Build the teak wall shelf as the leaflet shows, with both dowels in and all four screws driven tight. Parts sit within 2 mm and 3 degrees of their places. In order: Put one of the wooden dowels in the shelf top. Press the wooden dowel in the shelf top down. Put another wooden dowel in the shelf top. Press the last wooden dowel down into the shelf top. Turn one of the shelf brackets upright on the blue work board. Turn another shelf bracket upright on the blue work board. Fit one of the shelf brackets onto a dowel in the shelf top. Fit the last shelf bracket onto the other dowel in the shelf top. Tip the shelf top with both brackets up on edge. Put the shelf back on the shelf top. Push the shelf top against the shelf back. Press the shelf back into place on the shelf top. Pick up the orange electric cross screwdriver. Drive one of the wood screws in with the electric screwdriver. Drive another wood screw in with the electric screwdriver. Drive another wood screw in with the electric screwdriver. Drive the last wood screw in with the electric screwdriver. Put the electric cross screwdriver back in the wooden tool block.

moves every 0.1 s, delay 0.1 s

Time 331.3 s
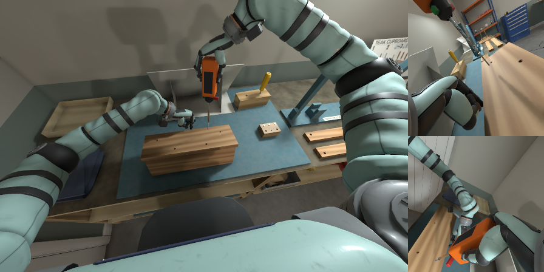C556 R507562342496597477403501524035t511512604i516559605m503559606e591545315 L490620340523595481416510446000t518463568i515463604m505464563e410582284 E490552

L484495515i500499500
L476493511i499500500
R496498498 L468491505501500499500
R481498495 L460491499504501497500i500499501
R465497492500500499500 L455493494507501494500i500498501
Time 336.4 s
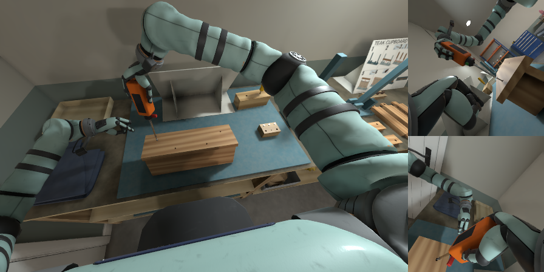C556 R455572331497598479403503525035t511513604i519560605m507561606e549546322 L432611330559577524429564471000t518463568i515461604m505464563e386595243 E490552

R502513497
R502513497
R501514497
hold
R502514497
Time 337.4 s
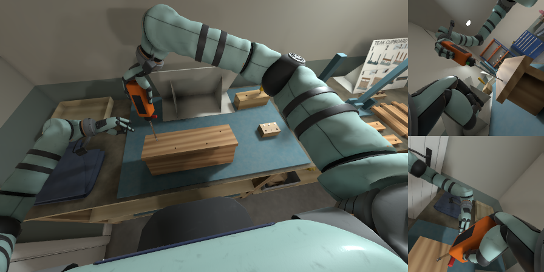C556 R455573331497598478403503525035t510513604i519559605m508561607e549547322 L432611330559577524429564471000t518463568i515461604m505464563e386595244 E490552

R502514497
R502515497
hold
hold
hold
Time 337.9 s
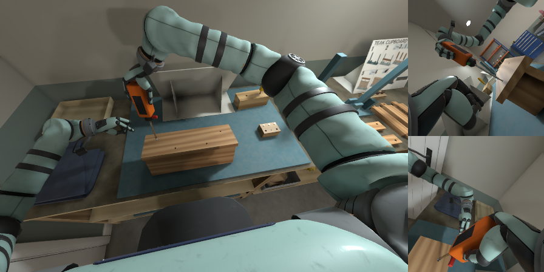C556 R456574331497597478403503524035t509513604i519559605m508561607e550547322 L432611330559577524429564471000t518463568i515461604m505464563e386595244 E490552

hold
R502514498
R502514498
R502514497
hold
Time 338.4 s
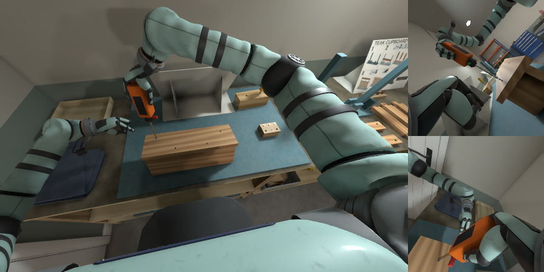C556 R456574331497597478403503524035t509513604i519559605m509561607e550547322 L432611330559577524429564471000t518463568i515461604m505464563e386595244 E490552

R502515498
hold
hold
hold
hold
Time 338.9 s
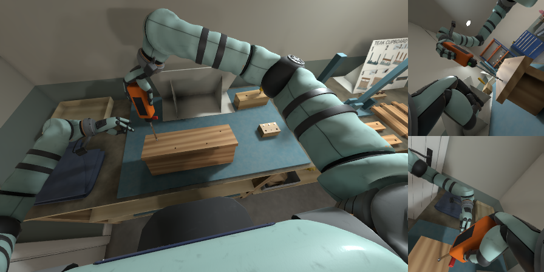C556 R456575330497597477403502524035t508513604i519559605m509561607e550548322 L432611330559577524429564471000t518463568i515461604m505464563e386595244 E490552

hold
R502514498
hold
hold
R502514499
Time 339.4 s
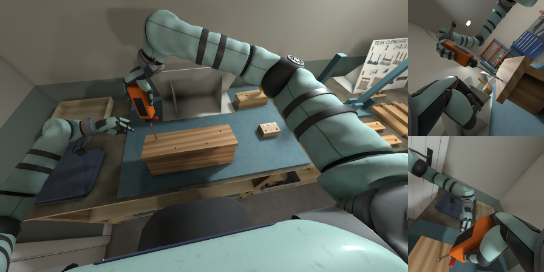C556 R456575330497597477403503524035t508513604i519559605m509561607e550548322 L432611330559577524429564471000t518463568i515461604m505464563e386595244 E490552

R502514499
hold
R502514498
hold
R502514499
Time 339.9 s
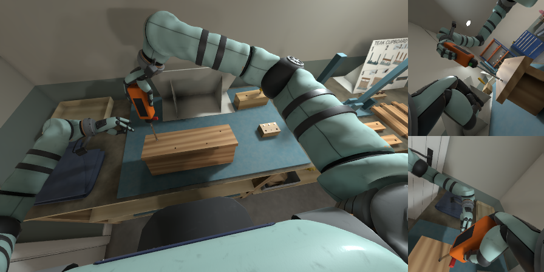C556 R455575330497597477403503524035t508513604i519559605m509562607e550548322 L432611330559577524429564471000t518463568i515461604m505464563e386595244 E490552

R502514499
R502514499
R502514499
R503514499
R503515499
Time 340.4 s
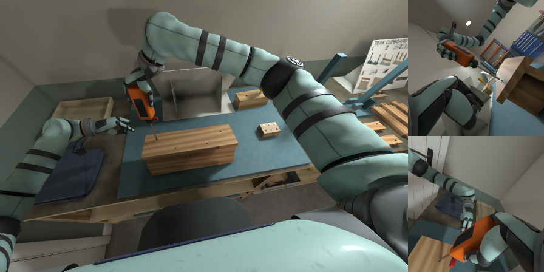C556 R456576330497597477403503524035t507513604i519559605m509562607e550549322 L432611330559577524429564471000t518463568i515461604m505464563e386595244 E490552

hold
R502514499
hold
R502514499
hold
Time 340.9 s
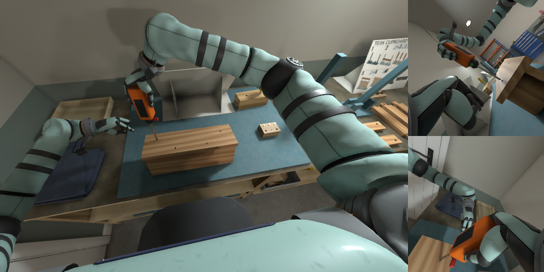C556 R456576330497597477403503524035t507513604i520559605m509562607e550549322 L432611330559577524429564471000t518463568i515461604m505464563e386595244 E490552

R502514499
hold
hold
hold
hold
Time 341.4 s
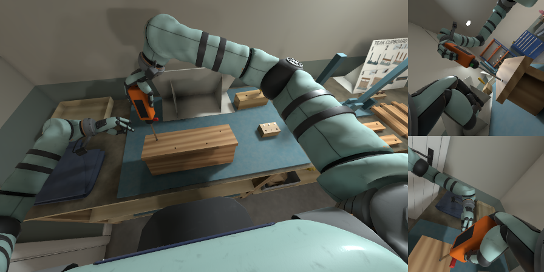C556 R455577330497597477403503523035t507514604i520559605m509562607e550549322 L432611330559577524429564471000t518463568i515461604m505464563e386595244 E490552

R503514499
R503514499
R502515499
hold
hold
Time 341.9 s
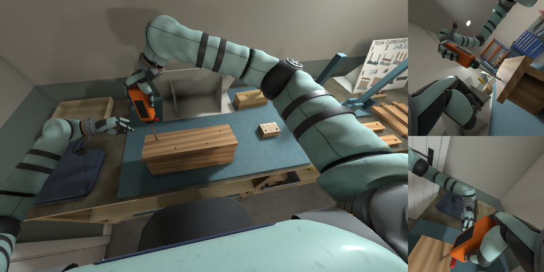C556 R455577330497597477403502523034t507514603i520559605m509562607e550549322 L432611330559577524429564471000t518463568i515461604m505464563e386595244 E490552

hold
hold
R503514499
R503515499
hold
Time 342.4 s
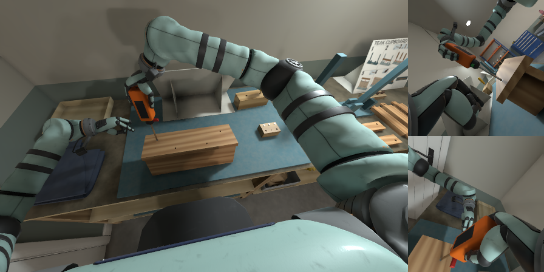C556 R456577330497597477403503523034t507514603i520559605m509562607e550550322 L432611330559577524429564471000t518463568i515461604m505464563e386595244 E490552

hold
hold
hold
R502514499
R502514499
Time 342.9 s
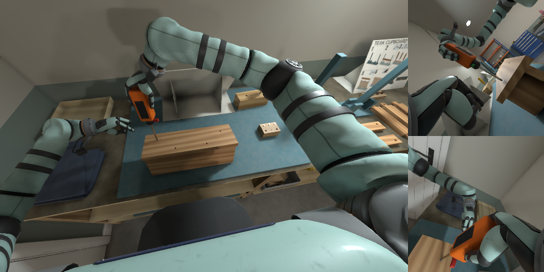C556 R456578330497597477403502523034t506514603i520559605m510562607e550550322 L432611330559577524429564471000t518463568i515461604m505464563e386595244 E490552

hold
R503515500
hold
hold
R502510501
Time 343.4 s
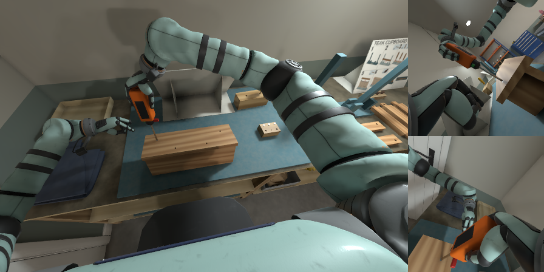C556 R456578330497597477403502523034t506514603i520559605m510562607e550550322 L432611330559577524429564471000t518463568i515461604m505464563e386595244 E490552

R502504502
R502491505
R506480507
R524483507503501499500
R544494507503501500500t508547478i498469485
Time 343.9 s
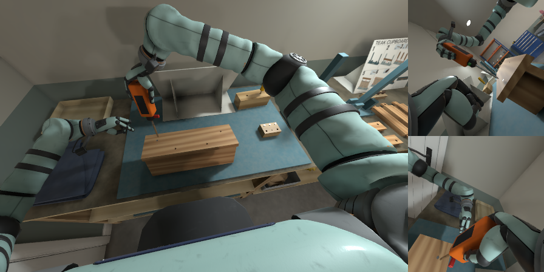C556 R460573332498598478403504524035t509513604i519560606m509561607e555546321 L433611330559577524429564471000t518463568i515461604m505464563e387595242 E490552

R555500509503501500500
R556502510503501500500
R554503510503500500500
R553503510503500500500
R553502510502500499500
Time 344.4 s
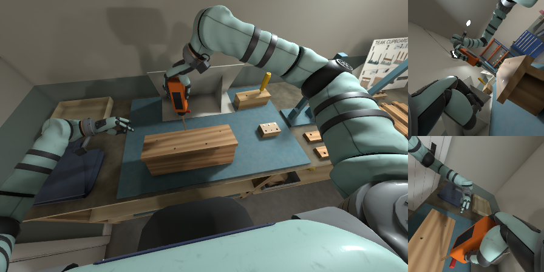C556 R489575338496599485403501526035t507513603i519559605m509562607e581550319 L432611330559577524429564471000t518463568i515461604m505464563e386595243 E490552

R554502509502500499500
R555502509502500500500
R555503510503500500500
R554503510503500500500t509546479m496475490
R554502510502500500500
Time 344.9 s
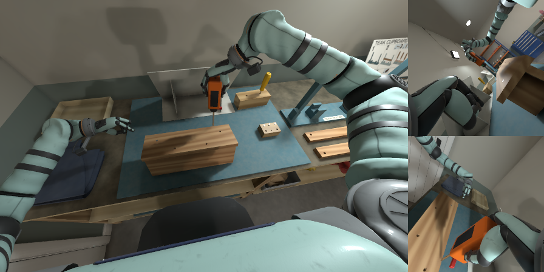C556 R515577343496599490404499526035t507513603i519559605m509562607e599551311 L432611330559577524429564471000t518463568i515461604m505464563e386595243 E490552

R554502510502500500500
R554503510503500499500
R553502510503501499500
R553502509503501500500
R553505509503500500500
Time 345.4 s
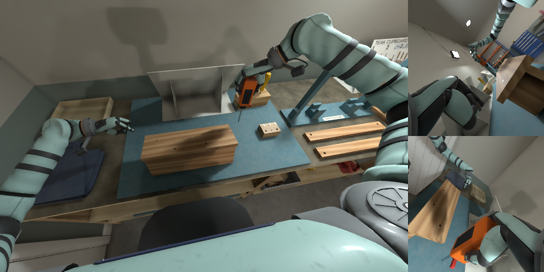C556 R544579349496600495404498527035t506513603i518559605m508562607e616551297 L432611330559577524429564471000t518463568i515461604m505464563e385595243 E490552

R553508510503500500500
R551513509t508546479
R547519508502501500500
R540523507503501499500
R533524505
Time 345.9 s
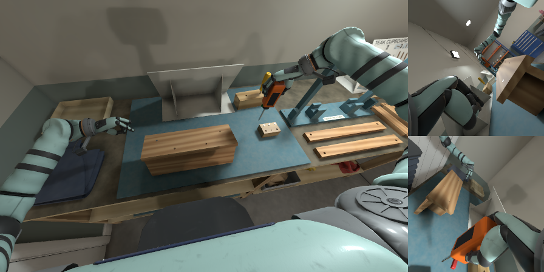C556 R573589355495600500404495528034t504514603i518559605m508562607e625552284 L432611330559577524429564471000t518463568i515461604m505464563e385595243 E490552

R523519503502500499500
R515512502
R507505500
R502500499500500500500
hold
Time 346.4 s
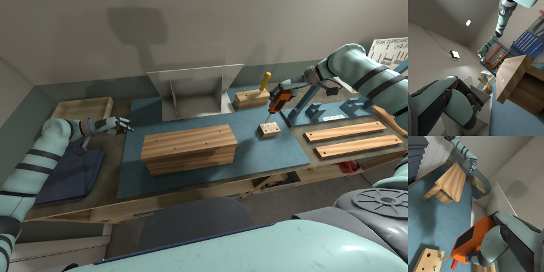C556 R581596357495600501404495528034t504514603i518559605m508562607e626555282 L432611330559577524429564471000t518463568i515461604m505464563e385595243 E490552

hold
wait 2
R498497499
R497497499
hold
hold
